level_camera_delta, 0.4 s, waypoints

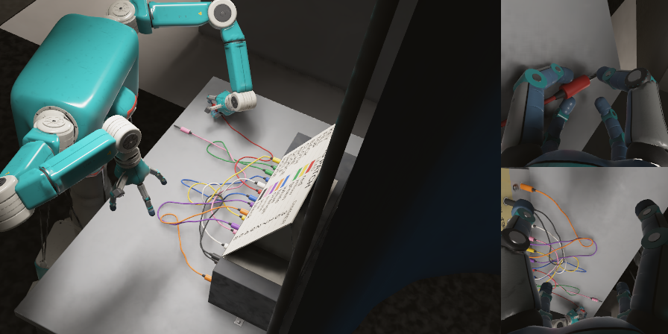R -130 1212 953, 17 98 -2, -55 11 83, 126, tips 0 -72 124, 71 0 123, 0 71 123, -72 0 123. L 68 1490 1614, -39 70 60, -86 -51 4, 38, tips 0 27 123, 25 0 122, 0 -24 123, -27 0 123. Base. Camera 1513, 10 74 66, 99 -13 0

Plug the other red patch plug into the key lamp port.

R500500500t500498500i501500500m500501500r499500500 L500502499500500500482t500487500i490500501m500510501r512500500 B500500500
